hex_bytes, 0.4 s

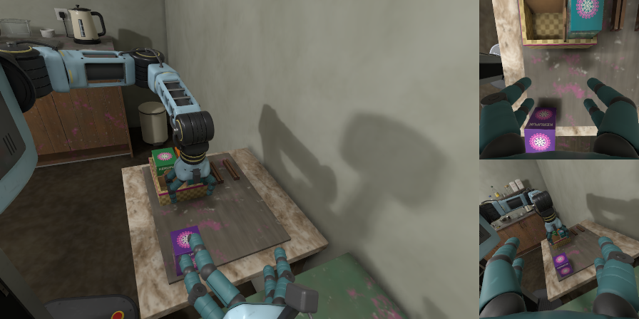R 27 305 195, -22 16 96, 92 36 16, 112, tips 19 -66 131, 19 66 131, -19 66 131, -19 -66 131. L -88 466 501, -8 98 18, 91 0 40, 81, tips 19 49 131, 19 -49 131, -19 -49 131, -19 49 131. Base. Camera 1360, 6 57 82, 99 -10 0

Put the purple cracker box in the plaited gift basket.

7FF7FF7FC8008008000008008008008008008008008008008008008004366C479F7EF68982544E800800800800800800800800800800800800800800800
